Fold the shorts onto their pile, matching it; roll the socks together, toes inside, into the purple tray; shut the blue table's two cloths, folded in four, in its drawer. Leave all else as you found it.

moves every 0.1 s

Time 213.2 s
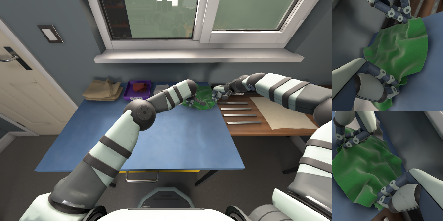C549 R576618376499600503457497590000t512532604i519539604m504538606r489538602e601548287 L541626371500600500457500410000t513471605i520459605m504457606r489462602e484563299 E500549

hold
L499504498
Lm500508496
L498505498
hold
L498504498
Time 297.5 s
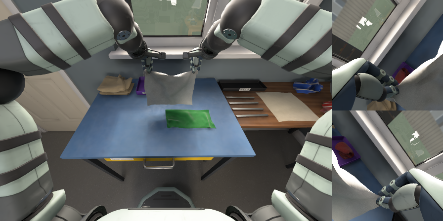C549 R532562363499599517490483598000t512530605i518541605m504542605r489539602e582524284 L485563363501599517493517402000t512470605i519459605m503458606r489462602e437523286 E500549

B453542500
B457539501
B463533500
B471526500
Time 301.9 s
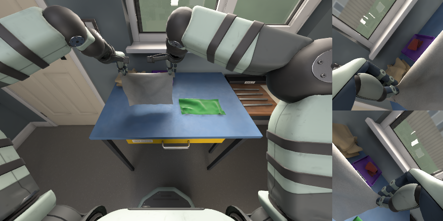C549 R506567366499598518494482598000t512530605i518541605m504542605r489539602e556524287 L456568365501598517495517402000t512470605i519459605m503459605r489462602e415528278 E500549

hold
hold
hold
hold
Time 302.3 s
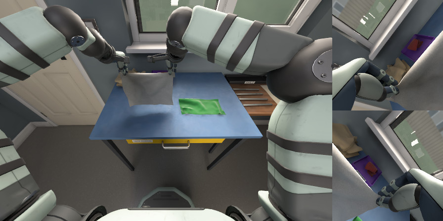C549 R506566366499598518494482598000t512530605i518541605m504542605r489539602e556524287 L456568365501598517495517402000t512470605i519459605m503459605r489462602e416528278 E500549

hold
hold
hold
hold
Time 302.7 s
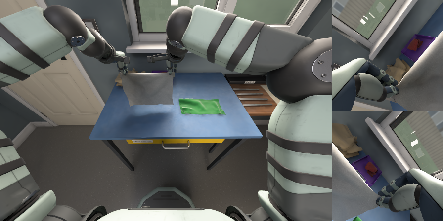C549 R506566366499598518494482598000t512530605i518541605m504542605r489539602e556524287 L456568365501598517495517402000t512470605i519459605m503459605r489462602e416528278 E500549

hold
hold
R501501509 L501500508
R501502519 L501501518
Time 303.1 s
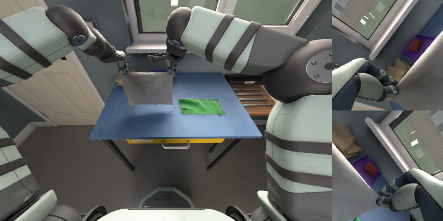C549 R506567368499598518494482598000t512530605i518541605m504542605r489539602e556524288 L456567367501598517495518402000t512470605i519459605m503459605r489462602e416528279 E500549

R501505527499501501500 L501505527e515508518
R501507527 L500507528e515510519
R501509518 L500509518
R501510505500500500500 L501510505500499500500
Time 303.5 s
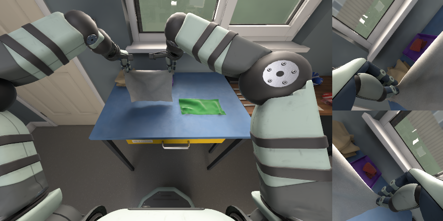C549 R506571378499599516495484599000t512530605i518541605m504542605r489539602e549529291 L456572377501599517495517402000t512470605i519459605m503459605r489462602e422531285 E500549

R502512490499500500500 L501512489
R501516479 L501516479499500500500
R501519472499500500500 L501519473498500500500
R501520470498500500500e519501501 L501520471498500500500
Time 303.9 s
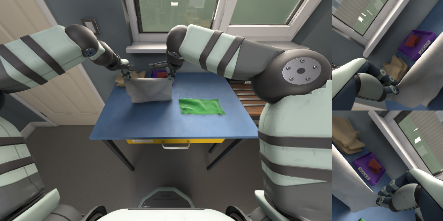C549 R506578370499599515495485599000t512530605i518541605m504542605r489539602e555529291 L456579369501599515496515401000t512470605i519459605m503459605r489462602e416533283 E500549

R502520472497500500500 L501519472498500500500
R501519475 L501519474497500500500
R501519476498500500500 L501519476497500500500
R501519476497500500500 L501519476497500500500
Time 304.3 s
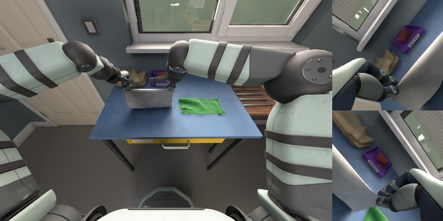C549 R506586360499599512495488599000t512530605i518541605m504542605r489539602e561529291 L457587359501599512496512401000t512470605i519459605m503459605r489462602e410534280 E500549

R501519476497500500500 L501519476
R501519476497500500500 L501519476498500500500
R501519477497500500500 L501519477497500500500
R501519477497500499500 L501519477497500500500e492508499
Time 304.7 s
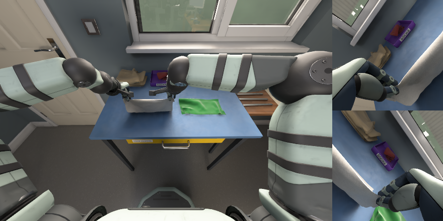C549 R507594350499600508495492600000t512530605i518541605m504542605r489539602e564530292 L457595349501600509496509400000t512470605i519459605m503459605r489462602e406536278 E500549

R501519477 L501519477497500500500e492508500
R500519477498500500500 L500519477497500500500e493507499
R500519477497500500500 L501519477e494506499
R501520477497500500500e498499499 L501520477498500501500
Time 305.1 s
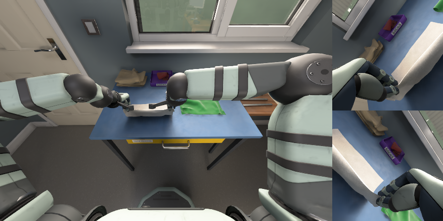C549 R506602341500600504495496600000t512530605i518541605m504542605r489539602e565531293 L457603340501600506496506400000t512470605i519459605m503459605r489462602e402539277 E500549

R501520478498500500500e496498499 L501520478497500501500
R501520478498500500500 L501521478497500500500
R501520478497500500500 L501521478498500500500
R501520479 L501520478498500500500
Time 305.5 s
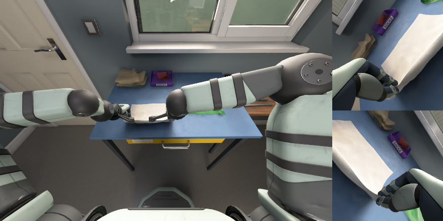C549 R507611332500600501495499600000t512530605i518541605m504542605r489539602e563531293 L457612331500600502496502400000t512470605i519459605m503459605r489462602e401542277 E500549

R501517482498500500500 L501516482498500500500
R501512486 L501512487498500500500
R501506493 L501506493
hold
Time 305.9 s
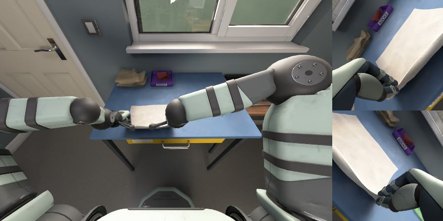C549 R507616328500600500495500600000t512530605i518541605m504542605r489539602e562532294 L457617327500600500496500400000t512470605i519459605m503459605r489462602e400543277 E500549

hold
hold
R500498502502500500500 L500498502502500500500
R500496505504500500500 L500497505504500500500
R500495510506500500500 L500495509506500500500
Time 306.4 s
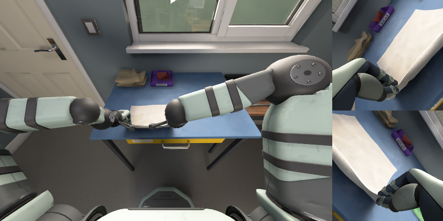C549 R507615329500600502495498600000t512530605i518541605m504542605r489539602e561532294 L457616328501600503496503400000t512470605i519459605m503459605r489462602e400543277 E500549

R500494513508499500500 L501494512508500500500
R501495514509499500500 L501495514509500500500
R501496515509500501500 L500496514509500500500
R501498515510500501500 L500498514509500500500
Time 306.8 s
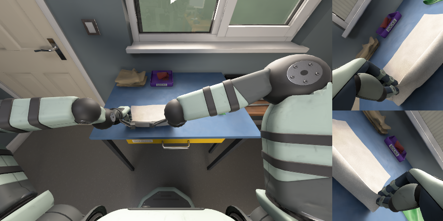C549 R506613336499599514494486599000t512530605i518541605m504542605r489539602e560532294 L457614334501599514496514401000t512470605i519459605m503459605r489462602e400544278 E500549

R501500515510500501500 L500499513510500500500
R501501514511500500500 L501501513511500500500
R501501515511500500500 L501501513511500500500
R501501515511500501500e494510507 L500502513511500499500
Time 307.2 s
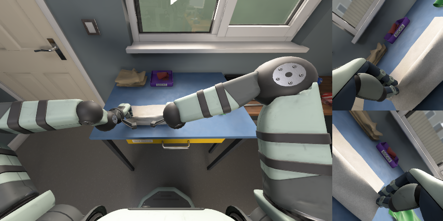C549 R506613343499596529494471596000t512530605i518541605m504542605r489539602e557533295 L457615341501596529495529404000t512470605i519459605m503459605r489462602e399547279 E500549

R501502514511500501500 L501502513512500499500
R501503514511500501500 L501503513511501500500e492521502
R501504514510499501500 L501503512510500500500
R501506514510500500500 L500505512510500499500
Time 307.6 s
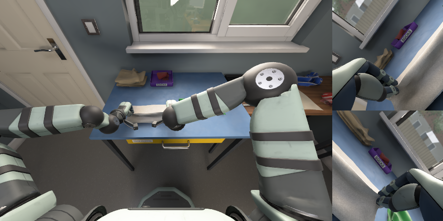C549 R506615350497590543495457590000t512530605i518542605m504542605r489539602e555537298 L457616347501590543495543410000t512470605i519459605m503459605r489462602e397554280 E500549

R501507513509500500500 L501507511509500499500
R500507510507500500500 L500507508507500500500
R501505507506500500500 L501504505506500500500
L501501502
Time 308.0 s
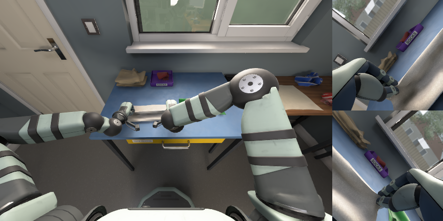C549 R506617355497586551495449586000t512530605i518542605m504542605r489539602e551541300 L456618351502586551496551414000t512470605i519459605m503459605r489462602e394561279 E500549

hold
hold
R501500499
R501500499
R501500499
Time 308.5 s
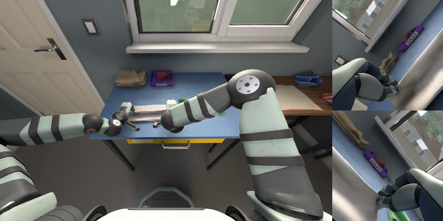C549 R506618355497585553495447585000t512530605i518542605m504542605r489539602e550542300 L456619351502585553496553415000t512470605i519459605m503459605r489462602e393561279 E500549

R501501500500500501500 L502501500
R501503501 L502503502
R502505502 L502504503
R501505502 L501504503
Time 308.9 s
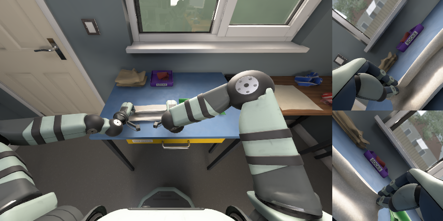C549 R506619356497585553495447585000t512530605i518542605m504542605r489539602e551543300 L457620352502585553496553415000t512470605i519459605m503459605r489462602e394562280 E500549

hold
hold
hold
R501499500t502516494i499493497m500498498r500502500 L501498500t502484494i498507497m500502498r500498500
R501498501t501503498i500504500m499507500r499509501 L501497501t501496498i499495501m500493500r499491501
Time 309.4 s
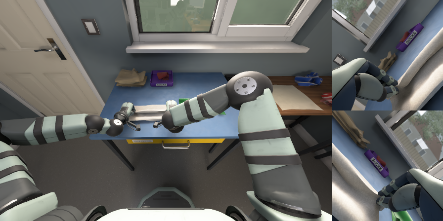C549 R506620357497585553495447585000t512531605i518542605m504542605r489539602e551543301 L457621353502585553496553415000t512470605i519459605m503458605r489462602e394562280 E500549

R501498501t501489499i500515501m499515500r499523502 L501497501t501510499i500482501m500482501r500480501
R501497501t501484500i500520500m500518501r499523501 L501497501t501515500i500478501m500480501r499480500
R501497501t500484500i500518500m500514500r501515499 L501497501t500516500i499482499m500486500r501487499
Rt500492500i500510499m500508500 L501497502t500509500i499490499m500493499r501492499
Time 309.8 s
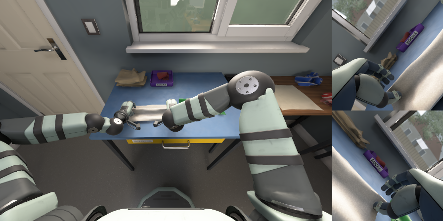C549 R506619358497585553495447585030t513518605i518560606m503560606r488562603e551543300 L457620354502585553496553415030t512482605i518440606m503439606r489441603e394562280 E500549

R501498501r501502499 L501497502t500503500r501495500
R501498501i500501500 L501497501i500499500
R501498501 L501497501r500498500
R501498501 L501497501501500499500
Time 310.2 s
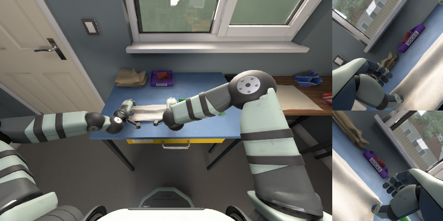C549 R506618358497585553495447585036t513515604i518564605m503564606r489564603e552542300 L457619355502585553496553415036t512485605i517436606m503436605r490436602e394561280 E500549

R501497501 L501497501
R501497501 L500498501500500500500
R501497501 L501497501
R501498501 L501498501
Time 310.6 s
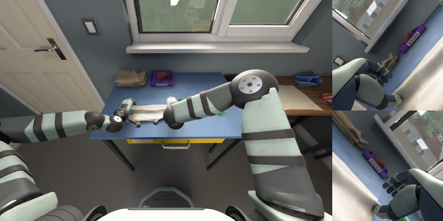C549 R507617359497585553495447585036t513515604i518564606m503564606r489564603e552542300 L457618356503585553496553415036t512485605i517436606m503436605r489436602e394561280 E500549

L501498500
hold
hold
hold
R501496497497500500500t500502500i500498500m500499500r500498500 L502497498497500500500t500498500i500502500r500502500
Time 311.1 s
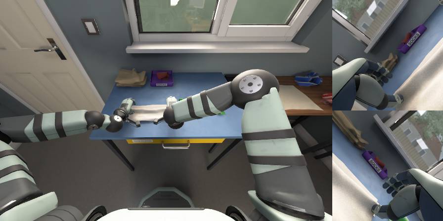C549 R506617360497585553495447585036t513515604i518564606m503564606r489564603e552542300 L457618356503585553496553415036t512485605i517436606m503436605r489436602e394561280 E500549

R500493496494500500500t500507499i500496499m500498499 L502494497493500500500t501493499i500504499m500502500
R500490493490500500500t500502500i500498500m500499500 L502491494489500501500t500498500i500502500m500501500
R500491490487500499500m500499500 L502491491487500502500m500502500e510484505
R499493488485500499500 L501494489485500502500e510485504
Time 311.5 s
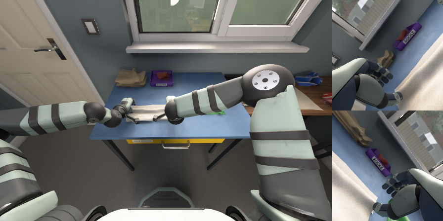C549 R506615357498591541495459591031t513518604i518562605m503562605r489562603e556538298 L457616354502591541495541409031t513482605i517439606m503438605r489438602e397556282 E500549

R498497486484499499500 L501497488484500501500e509486503
R498500485484499499500t500499500 L502500487484500501500t500501500e508488503
R498502483484499499500 L503501486484501501500
R498504482485500500500 L503504484484501501500
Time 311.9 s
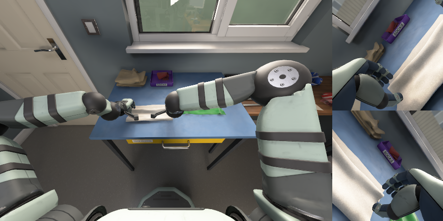C549 R505615350499598519493481598032t513517604i518562606m503562605r489562603e559535296 L457616348501598519495519402032t513483605i517439606m503439605r489438602e400550282 E500549

R498506481485500500500 L503505483485501501500
R498507483488500499500 L503506485488500501500
R499506487491499499500 L503506488491500501500
R499504493495499500500 L502504493
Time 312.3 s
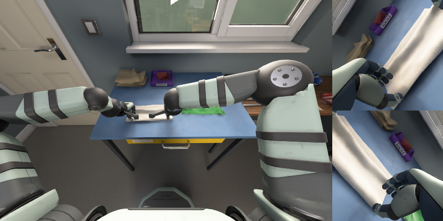C549 R504618343500600502492498600032t513517604i518562606m503562605r489562603e559535296 L458619342500600502494502400032t513483605i517439606m503439605r489438602e403548284 E500549

R500501497
hold
hold
R501505499 L501505499
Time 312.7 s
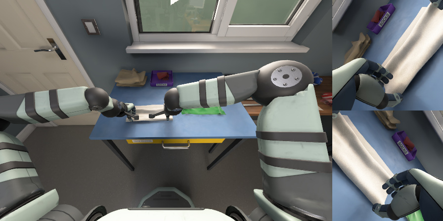C549 R504618343500600500492500600032t513517604i518562606m503562605r489562603e559535296 L458619341500600501494501400032t513483605i517439606m503439605r489438602e403548284 E500549

R502511500500501500500 L501510499
R502514500 L501514499499501500500
R501512500 L500513500
R501508499 L500508499
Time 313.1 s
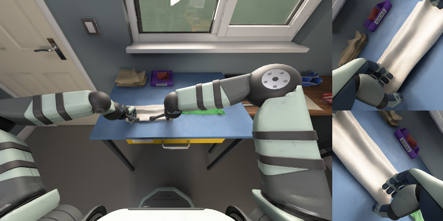C549 R504624343500600500493500600032t513517604i518562606m503562605r489562603e558538298 L458625341500600499493499400032t513483605i517439606m503439605r489438602e403550285 E500549

hold
hold
hold
hold
R501500499 L501500500
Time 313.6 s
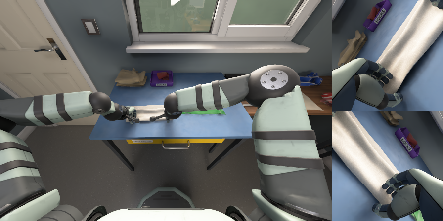C549 R504624343500600500493500600032t513517604i518562606m503562605r489562603e558538298 L458625341500600500493500400032t513483605i517439606m503439605r489438602e403551285 E500549

R501501499 L501501499
R501503499 L501502499
R500503499 L501503499
R500503499
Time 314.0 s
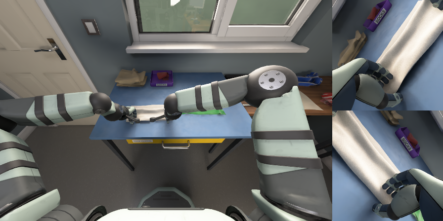C549 R504625343500600500493500600032t513517604i518562606m503562605r489562603e558539299 L458626342500600500493500400031t513483605i517439605m503439605r489438602e403551285 E500549

R501503499500500499500 Li501499500
hold
R501503499 Lm500499501
hold
Li500498500
hold
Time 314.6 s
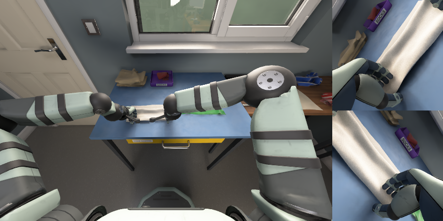C549 R504625344500600501493499600031t513517604i518561605m503561605r489562603e557539299 L458626342500600500493500400032t513483605i518438605m503439605r489438602e403551286 E500549

R501503499499500500500
Rt500501500i500498500m500499501r500497500 Lt500498500i500501500m500501500r500502500
Rt500505500i500495500m500496500r500494500 Lt500494500i500504500m500505500r500505500
R501502498m500496500 Li500504500r500505500
Rt500504500i500495500m500495500r500494500 Lt500495500i500504500m500504500r500505500
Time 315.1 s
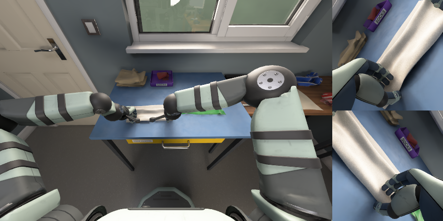C549 R504625343500600501493499600024t513521604i518557605m503557605r489557603e557539299 L458626342500600500493500400023t513478605i517442605m503443605r490442602e403551285 E500549

Rt500504500i500495500m500496500r500494500 Lt500495500i500504500m500504500r500505500
Rt500504500i500495500m500496500r500494500 Lt500496500i500504501m500504501r500505500
Rt500504500i500495500m500496500r500494500 Lt500495500i500504501m500504501r500506500
Rt500504500i500495500m500496500r500494500 L500503498t500495500i500505500m500505500r500506500
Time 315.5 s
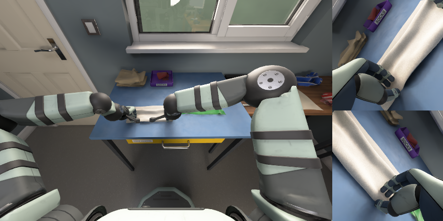C549 R504625343500600501493499600014t513525604i518552605m503552605r489549603e557539299 L458625342500600501493501400013t513473605i517446606m503448606r489449602e403551286 E500549

Rt500504500i500495500m500496500r500494499 Lt500495500i500507500m500506500r500506500
Rt500504500i500494500m500496501r500494499 Lt500495500i500507500m500506500r500506500
R501503499t500505500i500494500m500496501r500494500 L499503498t500493500i500507500m500506500r500506500
Rt500506500i500493500m500495500r500495500 L499503498t500493499i500508499m500506499r500506500
